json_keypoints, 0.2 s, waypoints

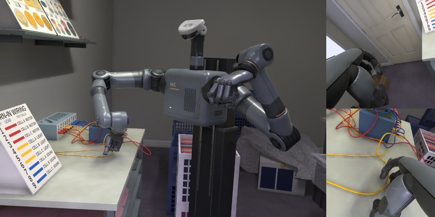R 392 -217 834, 27 -21 -94, -76 -64 -7, 30, tips 18 14 108, 27 77 109, 6 44 75, -13 40 67. L 393 440 1146, 20 -2 -98, -97 11 -20, 10, tips 18 -28 107, 26 -65 109, 6 -44 75, -13 -40 67. Base. Camera 1235 1110 1307, -66 -74 -16, -75 66 4
{"right": {"points": [360.6, -191.6, 947.5, 411.4, -200.6, 836.3, 373.4, -232.4, 832.6], "thumb": [17.7, 14.3, 108.0], "index": [26.8, 77.4, 108.9], "middle": [5.6, 43.6, 74.8], "ring": [-13.1, 40.4, 67.0]}, "left": {"points": [368.7, 442.7, 1263.6, 377.9, 441.5, 1143.0, 407.2, 438.3, 1149.0], "thumb": [17.6, -27.7, 107.3], "index": [25.6, -64.8, 108.7], "middle": [5.6, -43.9, 74.6], "ring": [-13.1, -39.7, 66.9]}, "base": [0.0, 0.0, 0.000]}

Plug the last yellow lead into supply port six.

{"right": {"points": [363.5, -193.8, 969.4, 414.1, -203.1, 858.2, 376.5, -234.6, 854.6], "thumb": [17.5, 14.0, 107.3], "index": [26.6, 77.5, 108.8], "middle": [5.6, 44.3, 75.4], "ring": [-13.2, 40.4, 67.1]}, "left": {"points": [368.3, 442.6, 1263.8, 377.4, 441.4, 1143.2, 406.9, 438.2, 1149.2], "thumb": [17.3, -28.1, 106.7], "index": [25.5, -65.3, 108.3], "middle": [5.6, -43.9, 74.5], "ring": [-13.4, -40.5, 66.4]}}
